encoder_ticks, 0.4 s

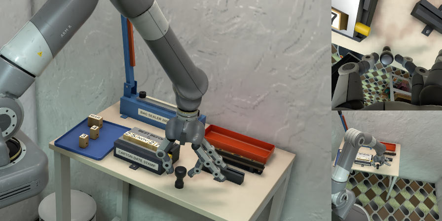R joints -2 40 -13 106 4 41 18, 586 -76 63, 0 0 -100, 66 -75 0, 40, tips 0 -32 176, 30 125 157, 0 31 178, -30 122 159. Torso joints 864. Base. Camera -291 -956 903, 59 66 -46, 76 -64 7
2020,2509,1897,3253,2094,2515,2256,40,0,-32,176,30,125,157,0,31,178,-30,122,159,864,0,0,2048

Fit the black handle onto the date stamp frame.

2020,2510,1898,3253,2096,2512,2257,17,0,-24,174,30,123,159,0,18,175,-30,122,158,864,0,0,2048
